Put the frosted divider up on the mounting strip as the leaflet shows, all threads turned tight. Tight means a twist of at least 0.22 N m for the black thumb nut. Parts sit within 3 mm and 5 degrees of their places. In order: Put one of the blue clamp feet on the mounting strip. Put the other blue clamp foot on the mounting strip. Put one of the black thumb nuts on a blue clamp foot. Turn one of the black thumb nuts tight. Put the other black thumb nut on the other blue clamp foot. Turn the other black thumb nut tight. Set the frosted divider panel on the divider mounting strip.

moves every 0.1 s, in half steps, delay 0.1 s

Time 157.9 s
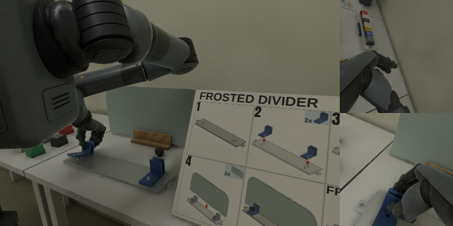C517 R420580432471595514546502589014t519533622i525564625m506563624r486543556e506506415 L387498470577538551564460434096t517513622i529394623m506393625r482393621e296508391

hold
R498498497t502529488m500481490
R498486497
R498480497
R498478497t503532486i498477490
R499484498500498500500t504535485i498480491m500485492
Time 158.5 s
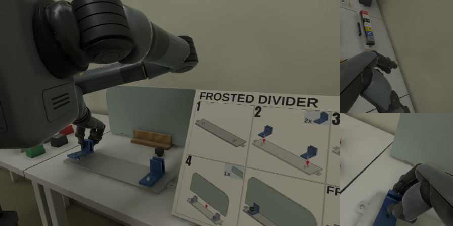C517 R420578431471595514546502589014t517529623i525560624m506560623r486543556e506505415 L387498470577538551564460434096t517513622i529394623m506393625r482393621e296508391

hold
hold
hold
R502500503506504498500
R503502505509506496500
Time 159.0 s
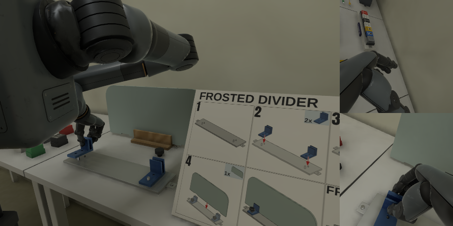C517 R420576431471595513545502589014t516529623i525560624m506560623r486543556e506504415 L387498470577538551564460434096t517513622i529394623m506393625r482393621e296508391

R504510502509506496500
R504518502
R501522502
R500520500t506536484m500485493
R501514497
